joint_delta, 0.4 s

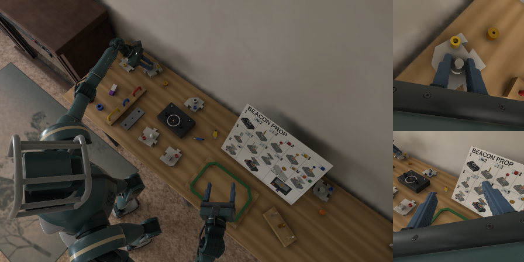R joints 47 52 -12 110 -84 66 -35, 512 -209 336, 56 77 -31, 82 -47 32, 76. L joints 32 56 5 48 -95 83 -73, 507 593 51, 58 -42 -70, -58 -81 0, 25. Torso joints 356. Base. Camera 354 -362 1324, 16 36 -92, 91 -43 -1

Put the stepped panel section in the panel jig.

L530537490547513540562475 B500500500
